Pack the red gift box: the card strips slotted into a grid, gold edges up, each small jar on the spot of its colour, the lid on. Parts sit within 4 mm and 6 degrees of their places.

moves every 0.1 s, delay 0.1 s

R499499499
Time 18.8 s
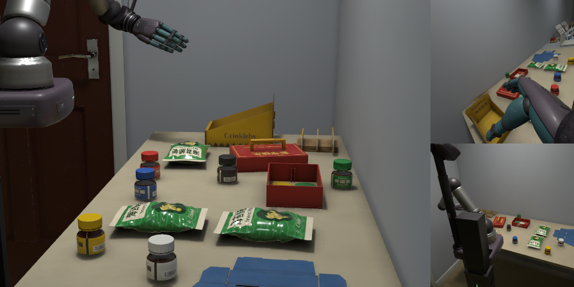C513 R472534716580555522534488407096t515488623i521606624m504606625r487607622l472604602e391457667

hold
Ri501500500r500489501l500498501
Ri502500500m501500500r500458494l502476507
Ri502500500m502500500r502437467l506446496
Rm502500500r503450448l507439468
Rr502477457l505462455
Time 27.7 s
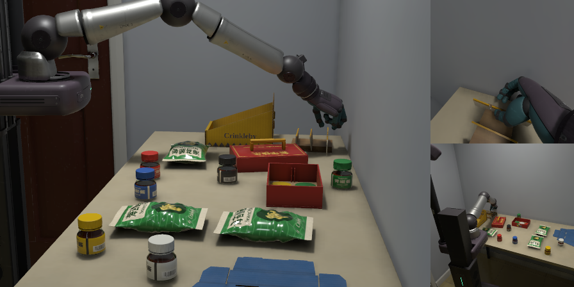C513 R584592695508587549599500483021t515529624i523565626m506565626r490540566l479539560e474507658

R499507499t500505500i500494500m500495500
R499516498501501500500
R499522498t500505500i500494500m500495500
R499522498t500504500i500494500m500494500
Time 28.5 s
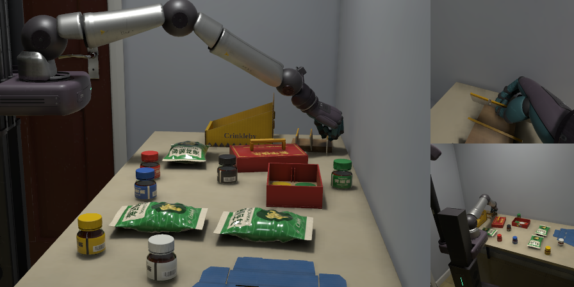C513 R584601695509586549598500482003t515537624i524554626m506555626r490540566l479539560e476514657

Rt500503499i499496498m500499499l500500499
Rt501508497i499495498m500498498r500501498l500500497
Rt501509496m500497498r500500497l501500497
Rt501510497i499494498m500496498r500500497
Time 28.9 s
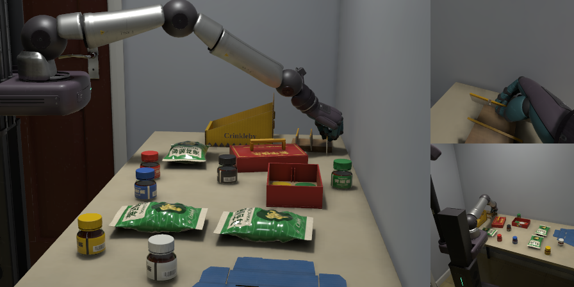C513 R584601695510586549598500482000t515538625i524552626m506553625r490540565l478539559e476514657

Rt500509497r500500497l501501497
Rr500500497
hold
Rr500500497l500500498
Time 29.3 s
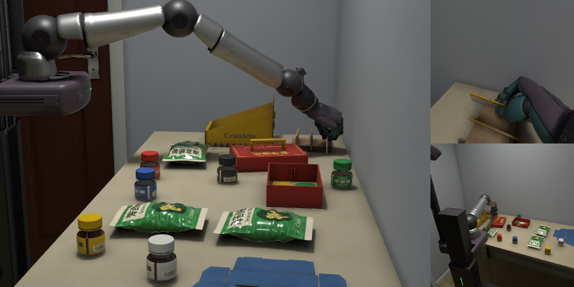C513 R584601695510586549598500482000t515538624i525552626m507552625r490540561l479540555e476514657

hold
hold
Ri498494498m499497499r500501498l500501498
hold
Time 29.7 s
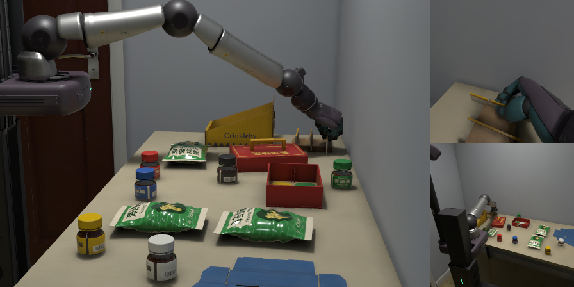C513 R584601695510586549598500482000t515538624i525552626m507552625r490540559l479540553e476514657

R499496499
R499491499t501509497r500501499l500501499
R499481499
R499468500
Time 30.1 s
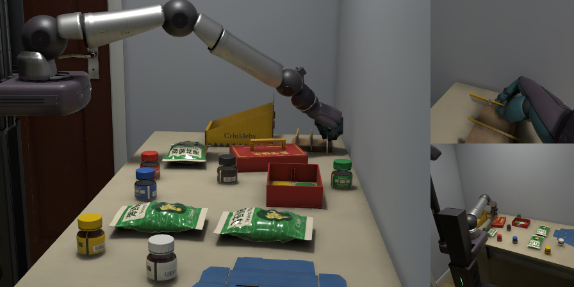C513 R584601694509586549598500482000t515538624i524552626m506552625r490541557l478541551e476513657

R496458492r499501499e493468499
R490455477500499499500e489458485
R483460458499499498500
R478471444499499496500
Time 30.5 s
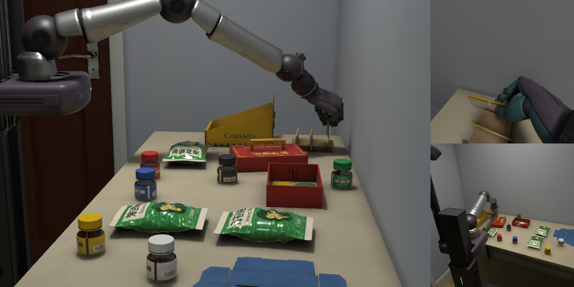C513 R583589692510586549598499482000t515538624i524551626m506553625r490542556l478542551e473503656

R474482438499498496500
R473491435499498496500
R473495435499498495500
R473497435499498495500
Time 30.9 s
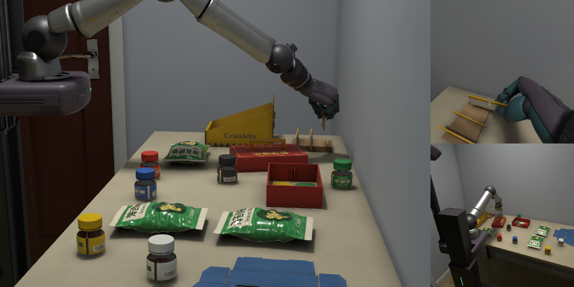C513 R575581672513587548598494483000t515538624i524551626m506553625r490542556l478542551e468490636

R473498435500498495500
R473498434500498495500
R473499434500499496500
R473499434499499496500
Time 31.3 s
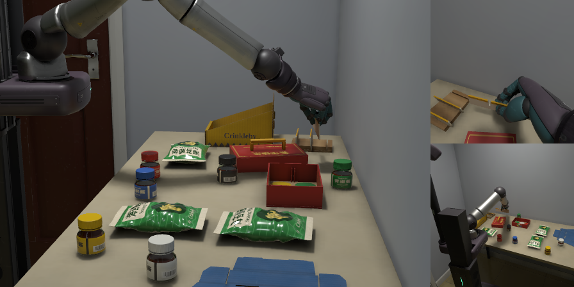C513 R566580649517586548598488485000t515538624i524551626m506553625r490542556l478542551e459490610

R473499435499499495500
R473499435500498495500
R473500434500498495500
R473500434500498495500
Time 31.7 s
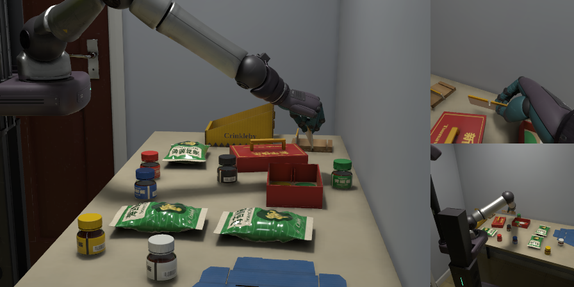C513 R558580626522586547598483487000t515538624i524551626m506553625r490542556l478542551e446495590

R473502435499499495500
R473504436499499496500
R475508441500499496500
R479514451500499497500
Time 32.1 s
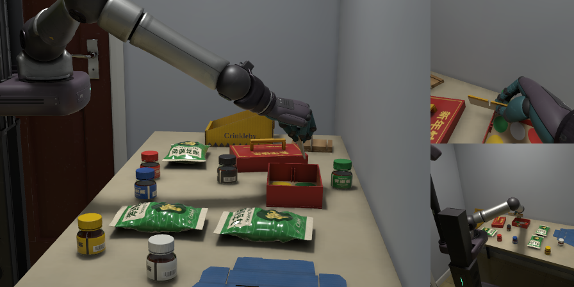C513 R549581603526585547597477489000t515538624i524551626m506553625r490542556l478542551e432502577

R485517465500499497500
R491517480
R495513491
R498507498
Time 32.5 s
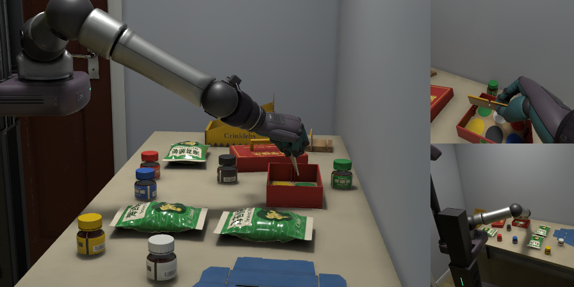C513 R543586589528584547596474490000t515538624i524551626m506553625r490542556l478542551e425510571

R499502500
hold
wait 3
R499499502
hold
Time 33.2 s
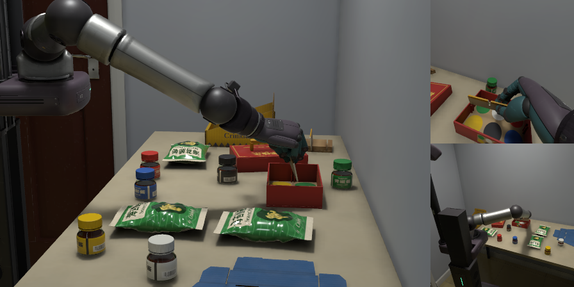C513 R543588588528584547596473490000t515538624i524551626m506553625r490542556l478542551e425512570

hold
hold
R500502503500505498500
R500505504501509496500
R499508504501509496500
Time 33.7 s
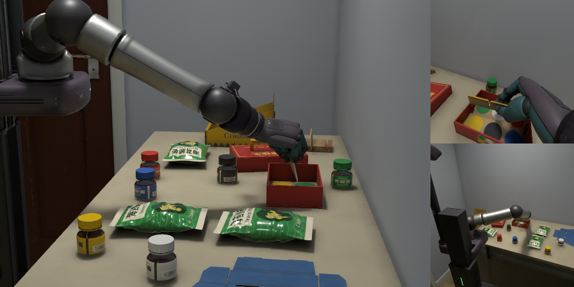C513 R543589588530583546595472487000t515538624i524551626m506553625r490542556l478542551e423513569

R499509502
R499509502
R499507501
R499504501
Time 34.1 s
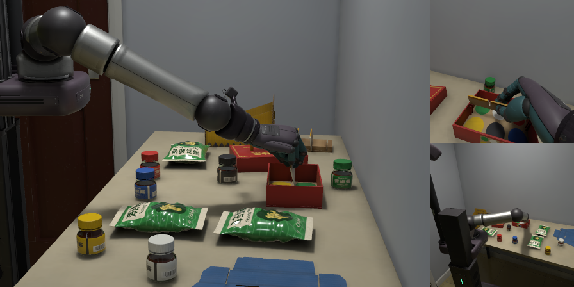C513 R544592589536582545593470481000t515538624i524551626m506553625r490542556l478542551e422517568

hold
R498500501
R497500501
hold
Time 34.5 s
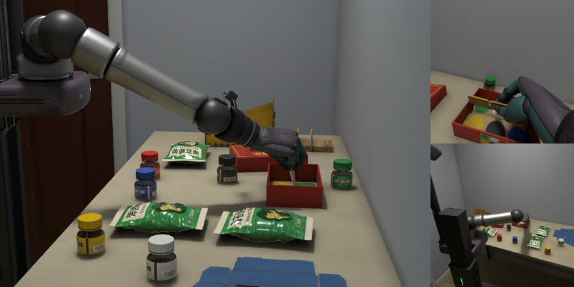C513 R543593589536582545593470481000t515538624i524551626m506553625r490542556l478542551e422519568

R497500501
R499500501500500502500
R501501501501500505500
R503501501501500508500
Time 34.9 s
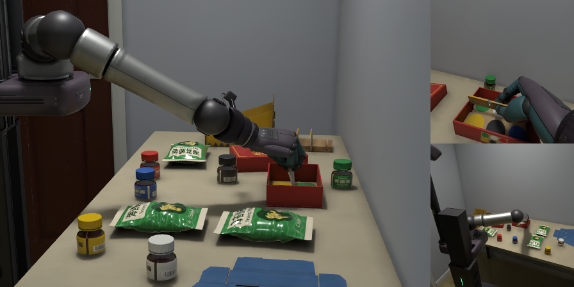C513 R543593589535582545594470481000t515538624i524551626m506553626r490542556l478542551e421518568

R505500500501500509500
R504498500500500507500
hold
hold
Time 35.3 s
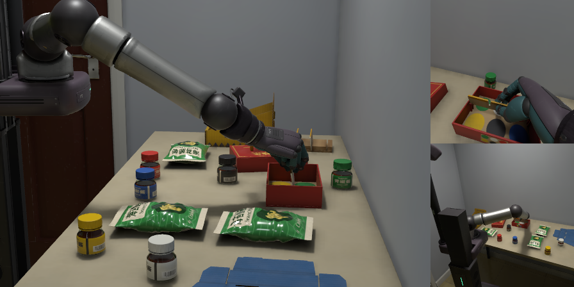C513 R544594589527585546596480481000t515538624i524551626m506553625r490542556l478542551e429510573

hold
hold
R501501501500500505500
R502503501500501511500
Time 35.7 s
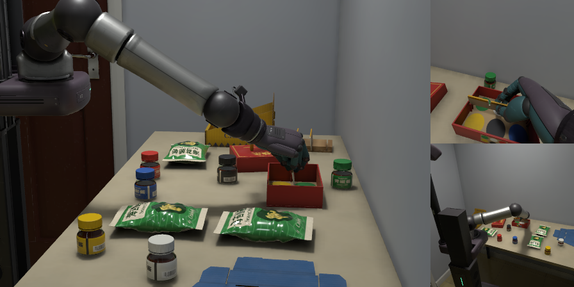C513 R544594589526585546596481481000t515538624i524551626m506553625r490542556l478542551e429510573

R504505501501501513500
R504508500501501512500
R502510499500500508500
R501512500
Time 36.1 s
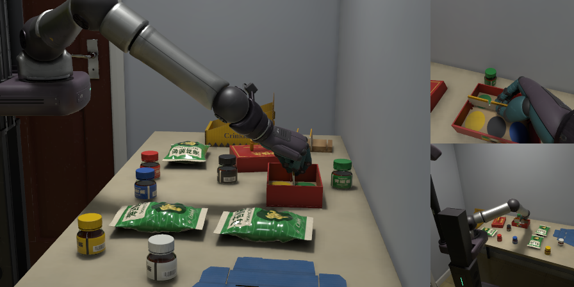C513 R545596589516587547598493480000t515538624i524551626m506553625r490542556l478542551e438504579

R499512501
R499511501500500500500
R499508501
R499505501
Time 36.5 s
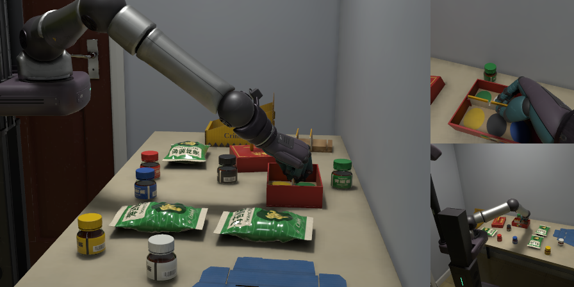C513 R545601589512588547598497480000t515538624i524551626m506553625r490542556l478542551e440507581

hold
hold
R499500500
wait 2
R499499501t502507498i499495499
R499498501t501502499i499498499m500499499
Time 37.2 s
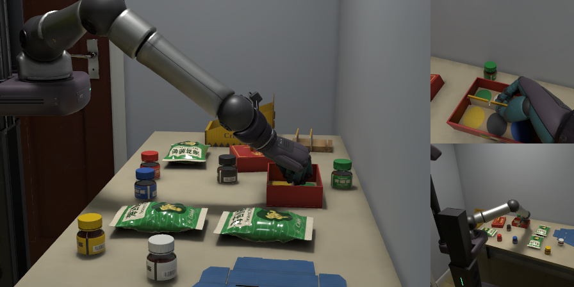C513 R545602589513588547598497480000t515538624i524551626m506553625r490542556l478542551e441508581

R499496501t500499500i500501500m500501500
R499492501t500497500i501507501m500504500
R499483501t500496499i501508501m500506500
R500474502t500485499i500522498m500515500r500500503l501498503
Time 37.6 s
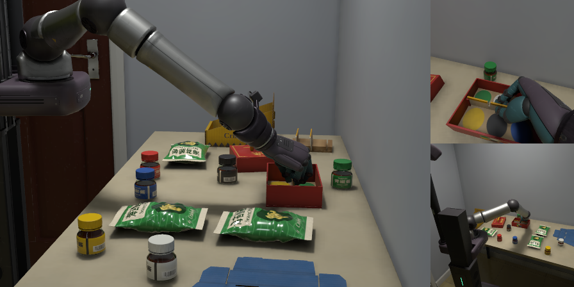C513 R545601589512588547598497480002t515535625i524550626m506554625r490542556l478542551e440507581

R502463510t500488500i500519499m500513500r500499504l500499503
R504456520t500493500i499510498r500498507l501498505
R508458537i500504500r500500504l500499503
R511466551499500501500t500501500r500501503
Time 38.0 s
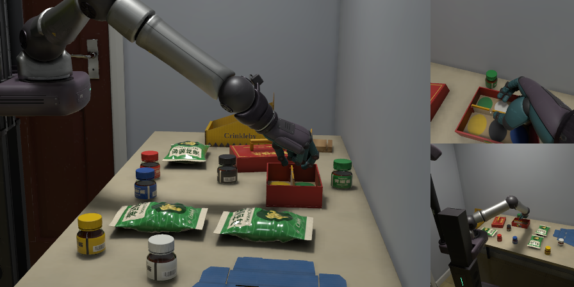C513 R546590591513588547598497480031t515523624i524569625m506568625r490541560l478540554e440498583

R514477561i500501500r500500502l500500502
R516485566r500500502
R516492567499499501500
R516496568r500499501l501500502
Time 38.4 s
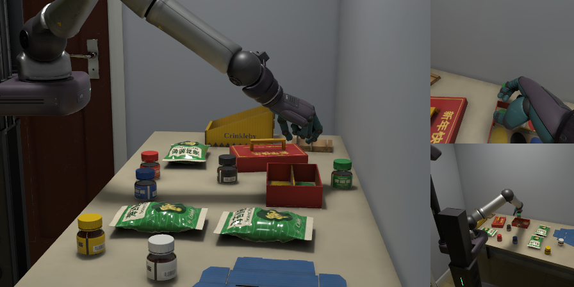C513 R551581610512588546598497480030t515524624i524570625m506569625r490541564l478540557e444487593

R516498569r500499501
R516499568499500501500
R516499568r500500501
R516499568
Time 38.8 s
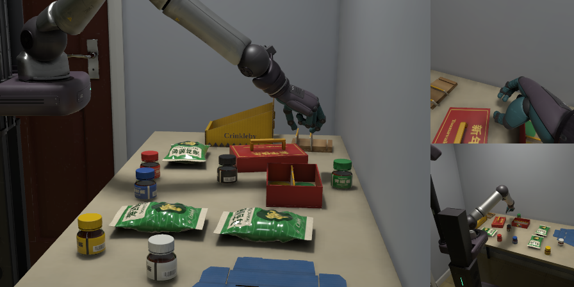C513 R557580634510589545598498481030t515524624i524570625m506569625r490541565l479539559e453483607

R515499568499500500500
R516499568499500500500
R516499568
R516501568499500501500
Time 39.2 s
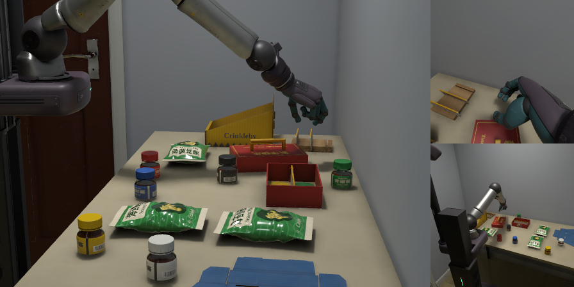C513 R563580660510589544598499481030t515524624i524570625m506569625r490541566l479540559e462481631

R516506567
R515512564
R511521552499500500500
R508526538
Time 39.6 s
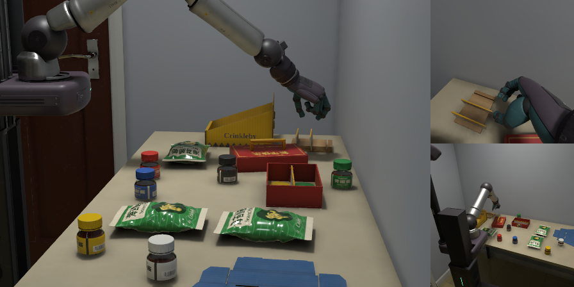C513 R568582681509590544598500481030t515524624i524570625m506569625r490541566l479540559e466484647

R504525521
R502520510500500500500
R500512502
R499505500
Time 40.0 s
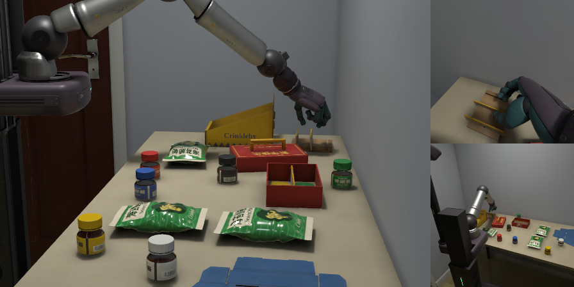C513 R571591691508590543598500481030t515524624i524570625m506569625r490541566l479540559e470493657

hold
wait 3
R499499498
R499499497
hold
